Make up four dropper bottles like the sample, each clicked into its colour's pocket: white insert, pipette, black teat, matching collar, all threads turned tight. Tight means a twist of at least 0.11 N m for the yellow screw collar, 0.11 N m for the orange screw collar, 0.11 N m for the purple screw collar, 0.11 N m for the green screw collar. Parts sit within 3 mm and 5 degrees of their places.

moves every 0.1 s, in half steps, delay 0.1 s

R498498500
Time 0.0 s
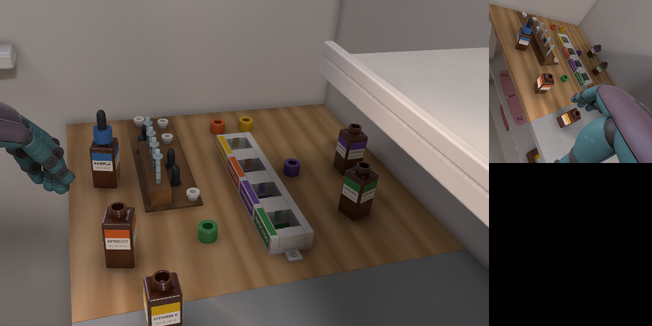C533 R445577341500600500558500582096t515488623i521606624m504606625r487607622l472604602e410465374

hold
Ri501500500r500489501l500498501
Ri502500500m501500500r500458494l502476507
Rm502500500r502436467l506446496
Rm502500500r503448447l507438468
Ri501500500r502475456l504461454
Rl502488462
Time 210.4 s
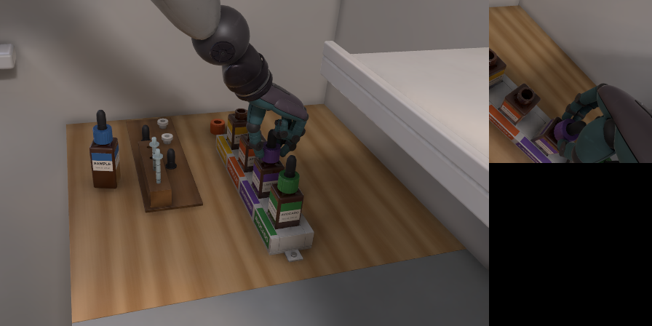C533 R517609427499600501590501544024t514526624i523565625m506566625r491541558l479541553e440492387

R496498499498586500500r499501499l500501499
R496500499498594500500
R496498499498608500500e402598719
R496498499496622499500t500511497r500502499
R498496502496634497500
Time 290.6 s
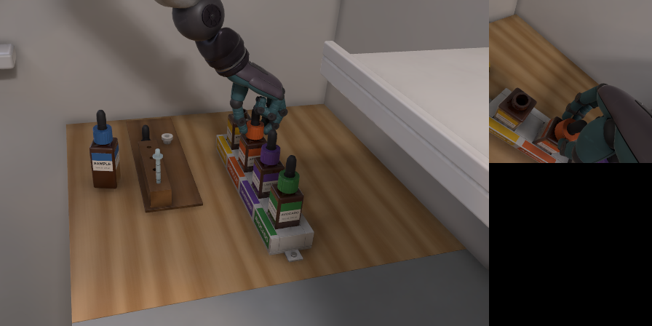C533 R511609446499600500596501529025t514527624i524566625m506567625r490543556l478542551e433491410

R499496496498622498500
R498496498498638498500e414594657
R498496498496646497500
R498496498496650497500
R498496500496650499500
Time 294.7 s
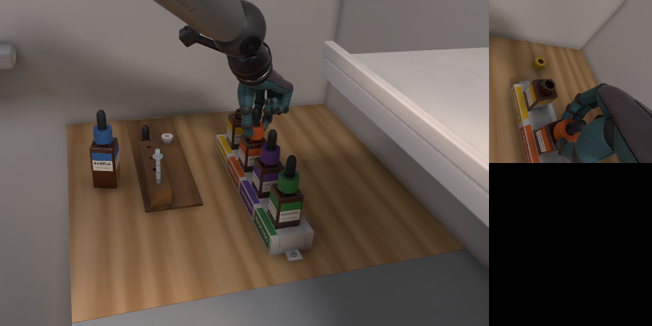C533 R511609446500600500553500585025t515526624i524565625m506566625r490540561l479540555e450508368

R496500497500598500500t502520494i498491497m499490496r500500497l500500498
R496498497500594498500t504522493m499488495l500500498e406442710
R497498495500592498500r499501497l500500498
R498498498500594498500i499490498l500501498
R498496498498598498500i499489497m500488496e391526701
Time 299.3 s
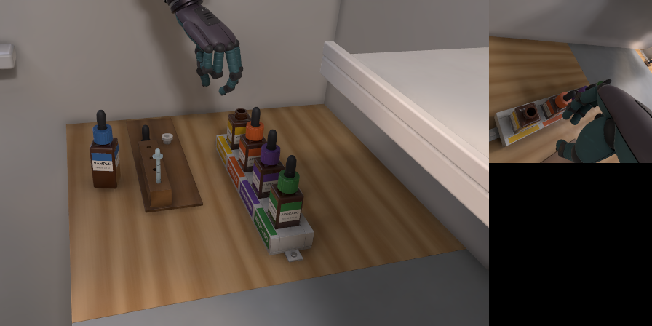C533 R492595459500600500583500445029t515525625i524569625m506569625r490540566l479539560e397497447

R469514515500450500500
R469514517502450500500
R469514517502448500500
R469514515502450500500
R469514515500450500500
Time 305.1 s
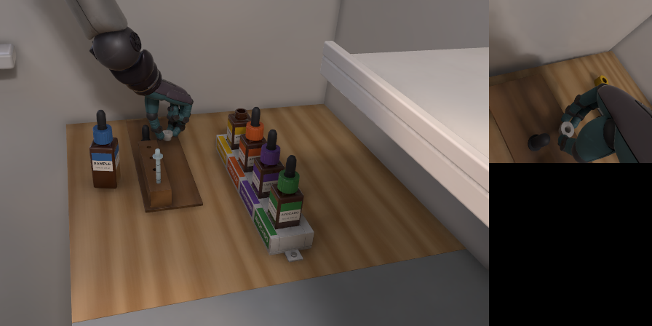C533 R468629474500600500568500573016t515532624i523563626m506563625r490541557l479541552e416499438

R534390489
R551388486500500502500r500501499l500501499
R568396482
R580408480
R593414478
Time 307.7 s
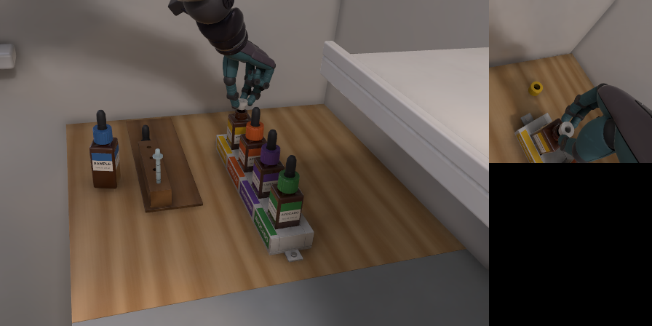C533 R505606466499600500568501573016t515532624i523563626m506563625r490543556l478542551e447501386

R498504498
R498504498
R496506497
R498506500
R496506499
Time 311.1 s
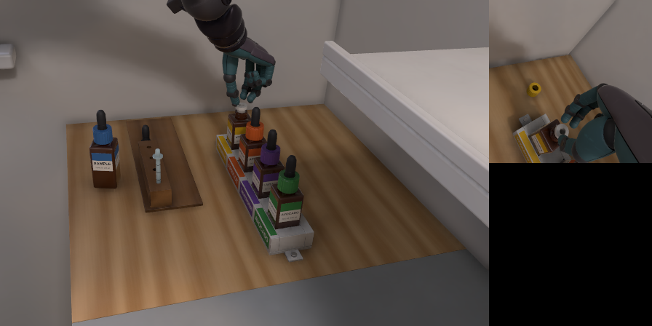C533 R505604466500600500568500573015t515532624i524562625m506563625r490540566l478539559e446499386

Rt500504500i500496500m500496500
Rt500504500i500496500m500496500
Rt500504500i500495500m500496500
Rt500504500i500495500m500496500
Rt500504500i500495500m500496500
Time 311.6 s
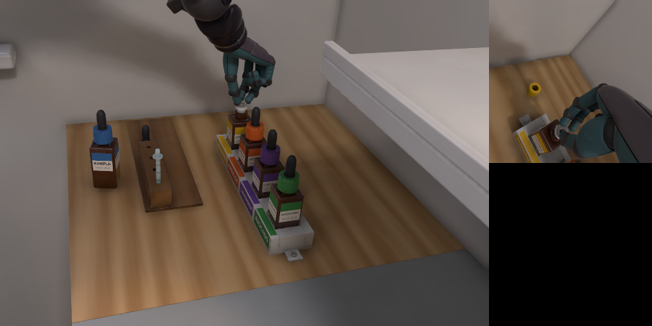C533 R505604466500600500568500573004t515538624i524556625m506557625r490540566l478539559e446499386

Rt500504500m500496500
R496500499t500501500i499499500m500499500
R496506499t500506498i499497499m500498499r500500499
R498516500t501511496i498494498m500496498r500500497l501501498
R498524498t501514494i498492497m499494497l501501497
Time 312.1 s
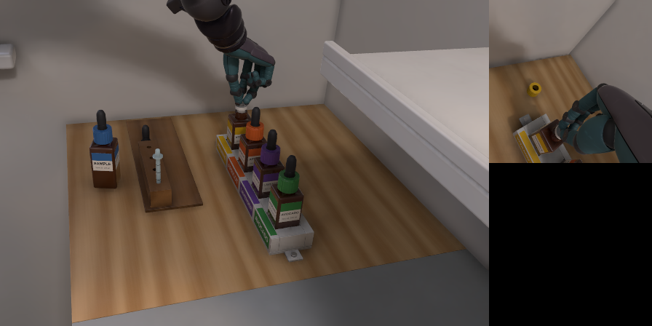C533 R505605466500600500568500573000t515541624i524552625m506553625r490540566l478539559e446499387

R498528498t500505498i499496499m500498499r500500497
R498526498t501508497i499495498m500497499r500500497l501500498
R496524497t502512496i498494498m500495498r500500497l500500498
R496526497r500500497l500500498
R496522497r500500497l500500498
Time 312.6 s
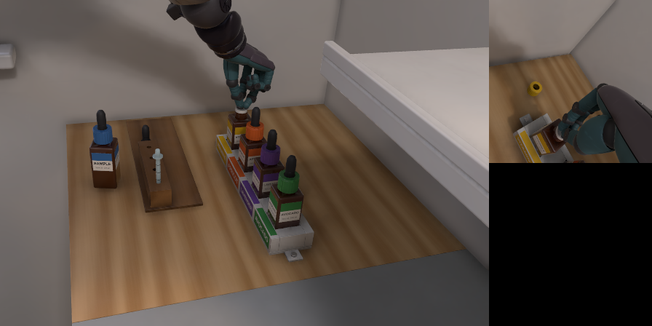C533 R505607466501600501568499573000t515543623i524549625m507551624r490540561l479540555e447500388

R496512497t502513495l500501498
R496498497r500501498l500501498
R496476497
R496462497t502510496i499496498m499497498
R498454498t501499499i501507501m500505500r500500502l500500502
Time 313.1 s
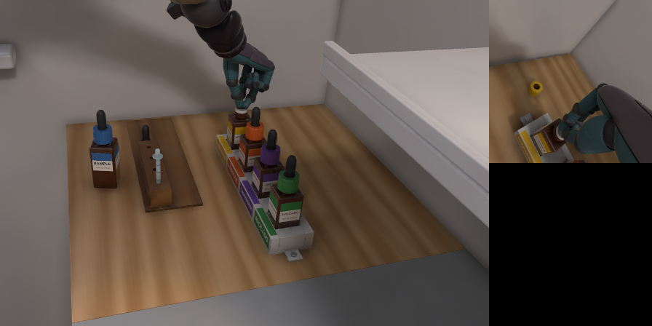C533 R505607466500600500568500573000t514544624i523550625m507551624r490541558l478541552e446500388

R496464497t501487501i501513501m500513501r500499506l500499504
R498478498t500483501i500511499m500515501l501498504
R498490500i500512500l501498504
Rr500500502
Rt500497500i500505500r500500502l500500502
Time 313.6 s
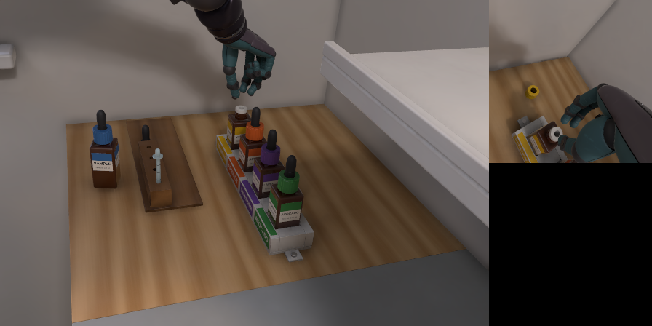C533 R505600466500600500568500573019t515529624i524562625m506565625r491540563l479539557e445497385

hold
R496498497
R490496488r499501501l500500501
R479492476500502500500
R459486451500504500500
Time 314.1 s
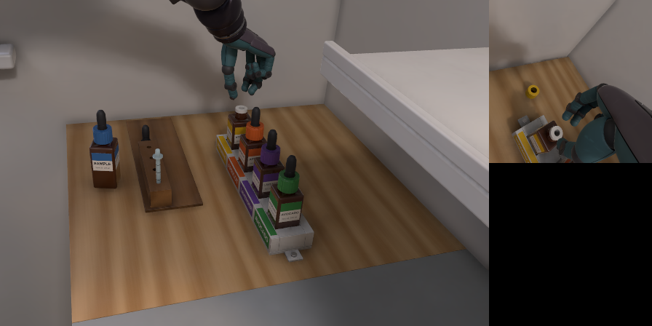C533 R504600465500600500568500573025t515527624i524567625m506567625r490540566l479539559e445497385

R438478429500508500500e448438469
R422472407500510500500e429424462
R409468396500510500500e413418460
R406468388500510500500e403420460
R402472387500510502500e401426460
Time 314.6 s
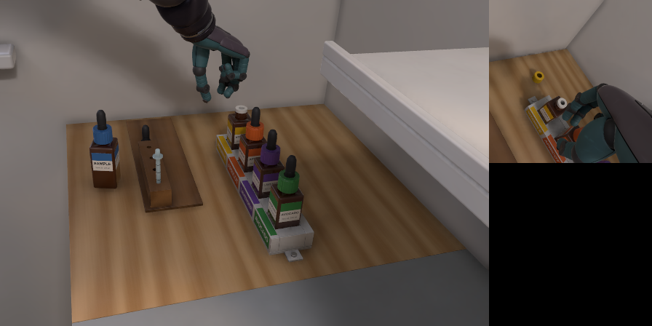C533 R491596449501600500572499570026t515526624i524567625m506567625r490540566l479539560e434485380

R402488387500510502500
R406510392500510502500
R425548413
R445574439500506502500e498500566
R469578465e525516571
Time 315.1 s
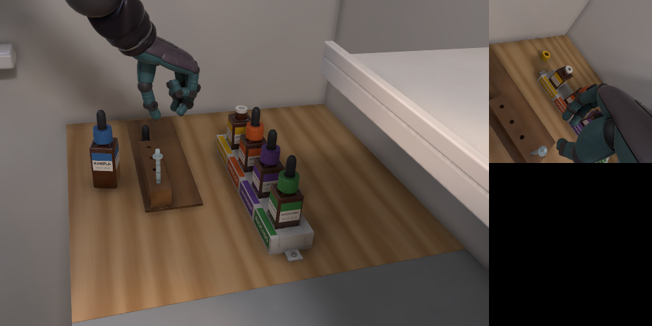C533 R473597429500600500576500565026t515526624i524567625m506567625r490540566l479539560e416472378

R487564482e532522556
R495538491e523516536
Re511510518
hold
R498500498
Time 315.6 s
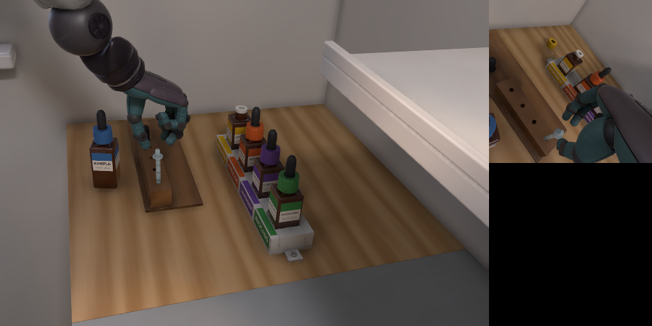C533 R470607426500600500577500564026t515526624i524567625m506567625r490540566l479539560e420475388

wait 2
R498504500
R498512500500500498500
R498524498
R498532498t500505500i500496500m500495500
R498532498
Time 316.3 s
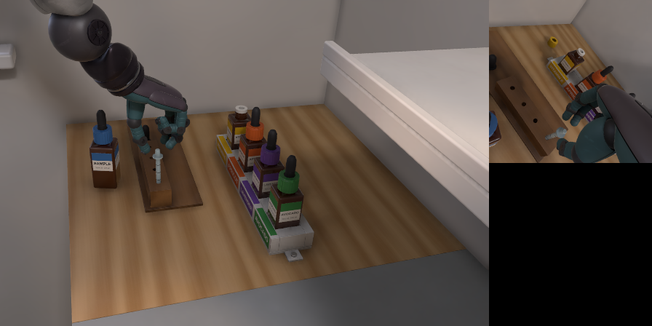C533 R470609426500600500577500564025t515527624i524567625m506567625r490540566l479539560e421476390

R500526498i500496500m500495500
R500516498t500504500i500495500m500495500
Rt500504500m500495500
Rt500504500i500495500m500495500
Rt500499500i500495500m500499500
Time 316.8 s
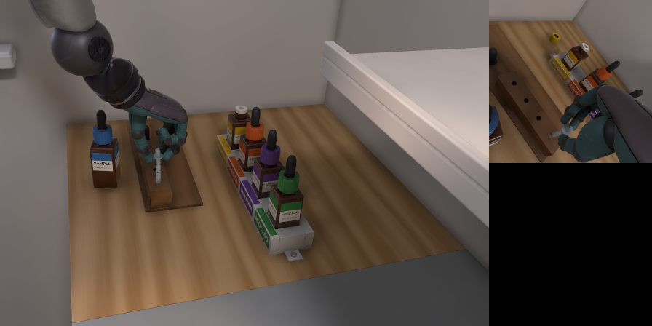C533 R471614426500600500577500564012t515533625i524560625m506559626r490540566l479539560e425479393

Ri500495500
Rt500506498i499499499m500497498
Rt501508498r500500497l501501498
Rm500497499
Rl501500497
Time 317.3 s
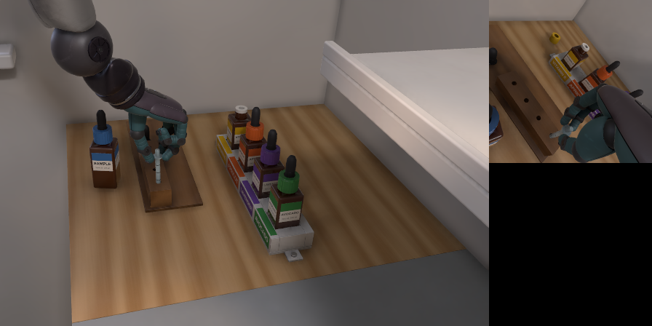C533 R470614426500600500577500564011t515533624i523559625m506558625r490540565l479539558e425479393

Rt500505499r500500497l500500498
Ri500497499r500501498
hold
R498492500
R498482500
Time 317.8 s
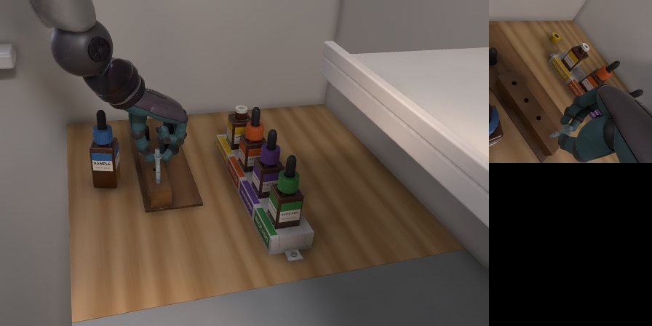C533 R470614426500600500577500564010t515533624i524559625m506558625r490541562l479539556e425479393

R498468500r500500499l500501499
R498456498
R498448498
R498442498
R500434502
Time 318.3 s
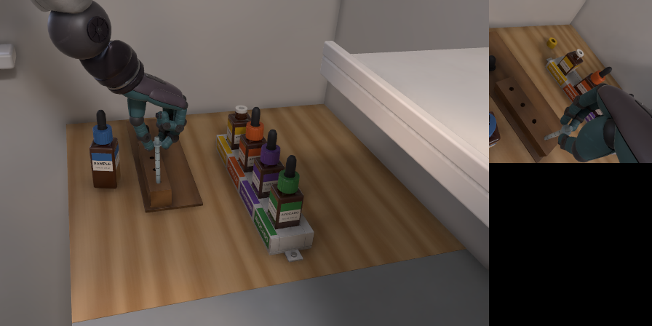C533 R470607426500600500577500564010t515533624i524559625m506558625r490541561l478540555e421476389

R503420507
R514408516
R528398531
R545398548t499506499l501500499
R560408568r500501499
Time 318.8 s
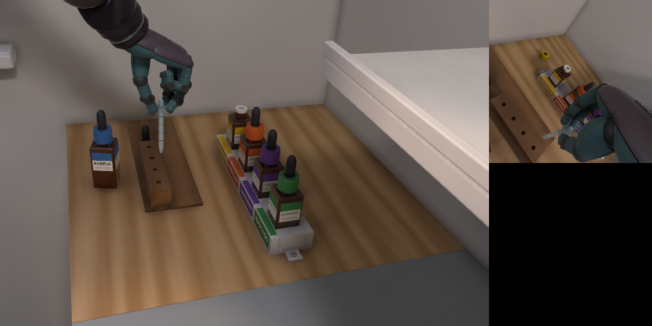C533 R473590429500600500577500564010t515533624i524559625m506558626r490541561l478540555e412471374

R570422584
R576436595
R579446600502500498500
R581452600
R583462600502500498500e574546542
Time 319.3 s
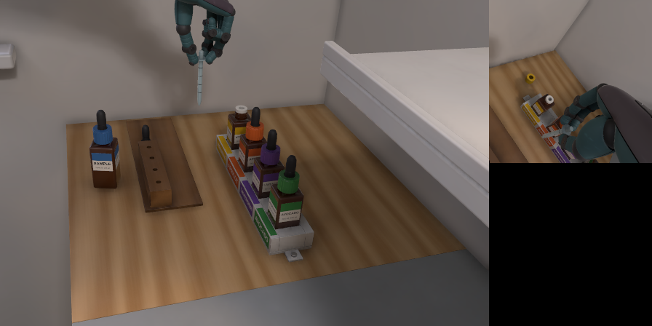C533 R488576446501600500577500564010t515533625i524559625m506558626r490542560l479540554e420475368

R582484598
R575514589
R556552568
R536570544
R515568521
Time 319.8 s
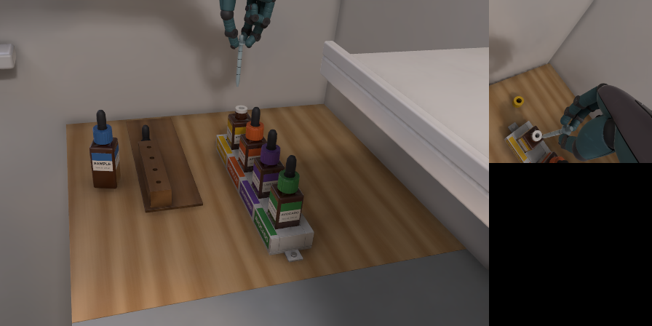C533 R503577464500600500577499564010t515534625i524559625m506558626r490542560l479540554e435486378

R505548507
R500526500
hold
Rt501506498i500498500m500496498
hold
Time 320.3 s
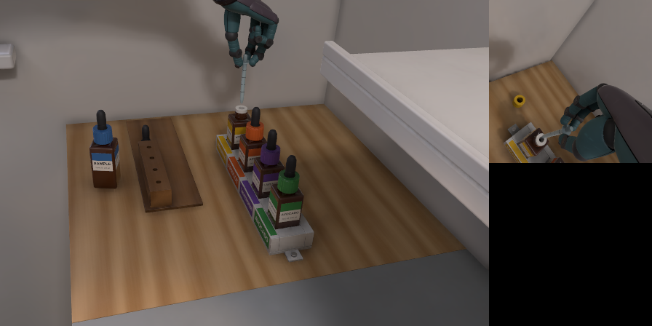C533 R505585465501600501577499564010t515534625i524559625m506558626r490542560l479540554e439490383

hold
R496502501494500497500
R496504501488500496500
R498506502
R498508502
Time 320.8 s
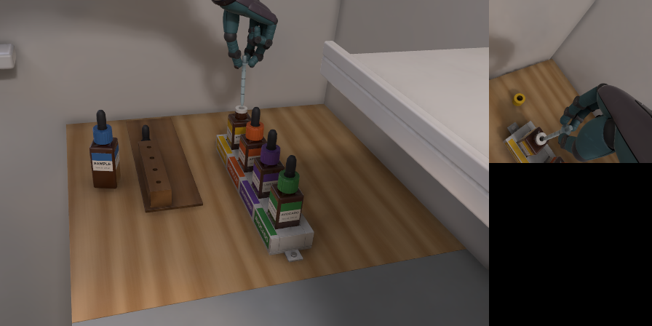C533 R505586466502600497577500564010t516534624i524559626m506558625r490542560l479540554e438490385

R498512498
R498516498
R498518500
R498518500e510510504
R498516500
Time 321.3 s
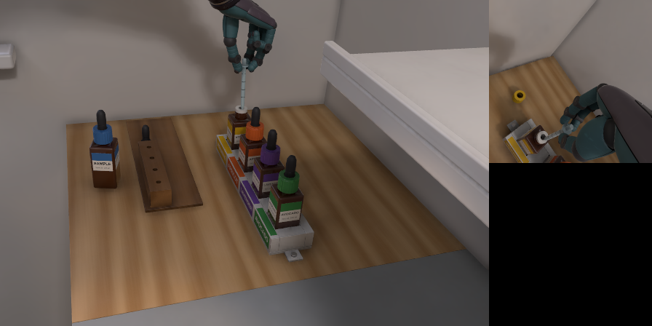C533 R505589466503600496577501564007t516536624i524559625m506556624r490542560l479540554e438490388

Rt500501500
hold
Rm500500501
Rt500501500i499499500
R498498498l500500501
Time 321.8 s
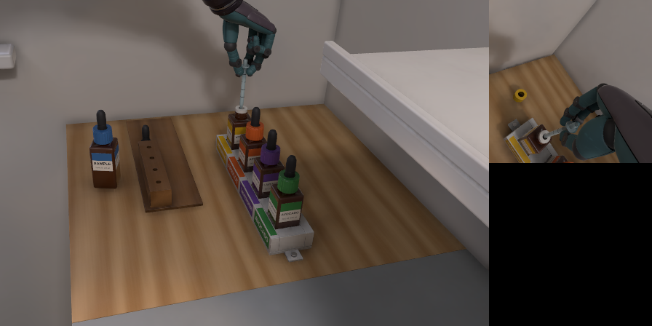C533 R505590466503600496577501564003t516538623i524557625m506555624r490542560l479540554e439491388

Ri500498500m500499500r500500501
Rt500502500
R498498498
R498498498m500499500
Rt500503499i499498499
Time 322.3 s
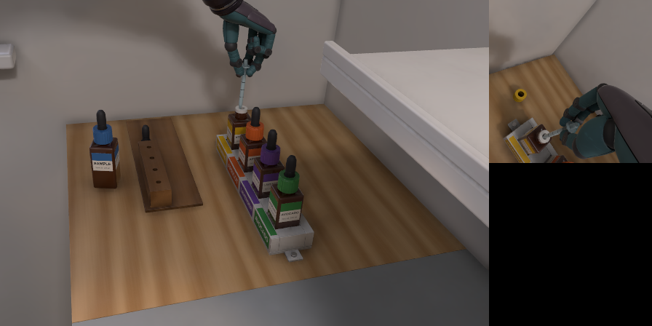C533 R505590466503600496577501564002t515539624i524557625m506554625r490542561l478540555e439491388

hold
Rm500498499
hold
hold
R498490498m500499500
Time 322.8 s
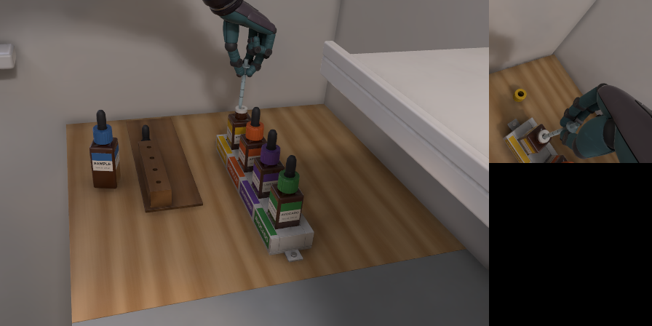C533 R505590465503600496577501564001t515539624i523556625m506554625r490542561l478540555e439491388

R498482498
R498474498
R498474500
R498480500
hold
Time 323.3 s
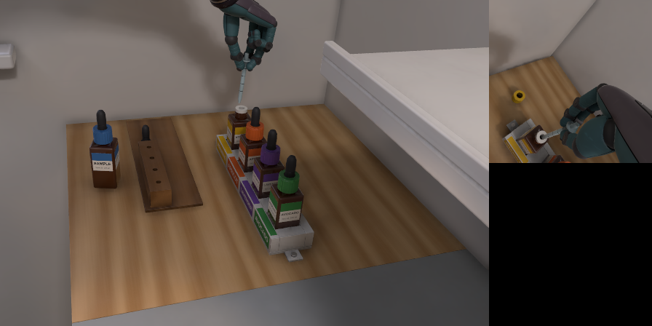C533 R505587465503600496577501564001t515539624i523556625m506554625r490542561l478540555e439490386

hold
hold
hold
R496502497501500494500
R494508497504500490500
R493512495504500485500
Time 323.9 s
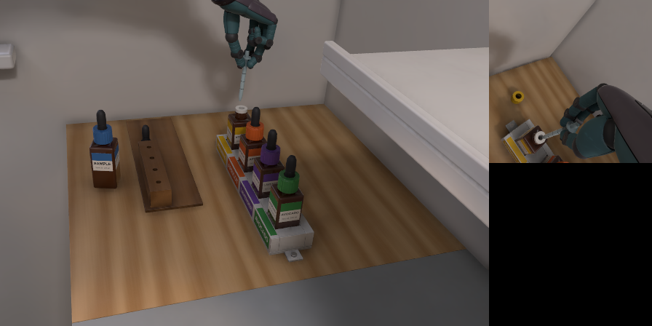C533 R505586465504600496577500564001t515539624i523556625m506554625r490542561l478540555e438489386

R492512497504500485500
R494512497504500488500
R494512497
R496516497
R498516498
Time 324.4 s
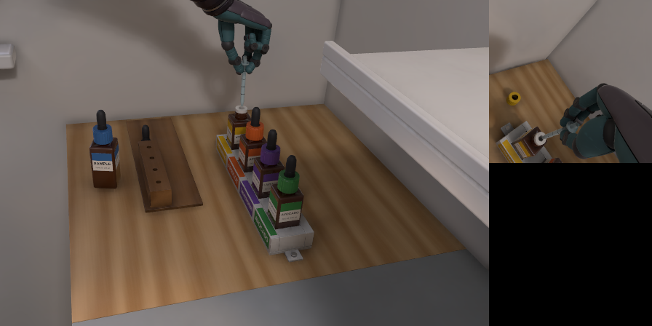C533 R504589465512599498577492564001t515539624i523556625m506554625r490542561l478540555e433486393

R498518498
R498518498
R498514500
hold
hold
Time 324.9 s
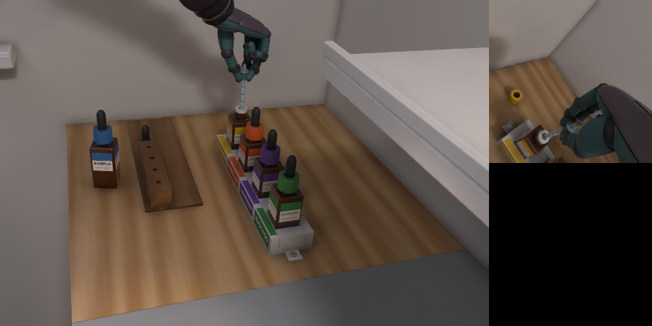C533 R504593465512599498577492564001t515539624i523556625m506554625r490542561l478540555e433486396

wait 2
R498504498
R498514498
R498532500
R498548500e501516547
R498560500e491520571
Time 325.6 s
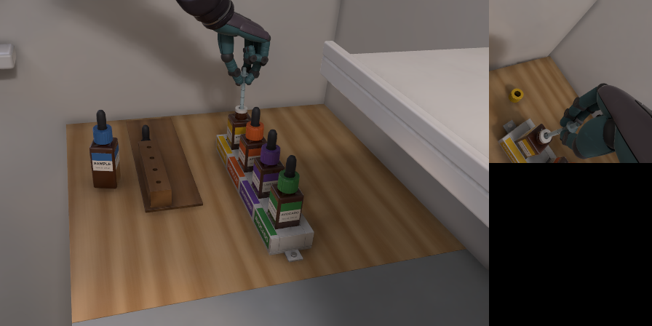C533 R504595465512599498577492564001t515539624i523556625m506554625r490542561l478540555e433487398

R498560500e477520596
R496550499
R498534500
hold
hold
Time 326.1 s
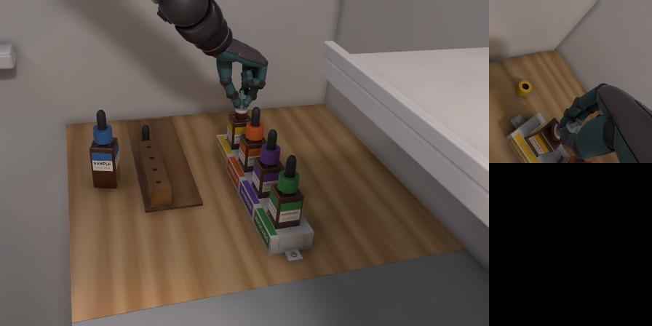C533 R504606465511599498576492564001t515539624i523556625m506554625r490542561l478540555e429491415

hold
Rt501502500i500499500m500498499
hold
hold
hold
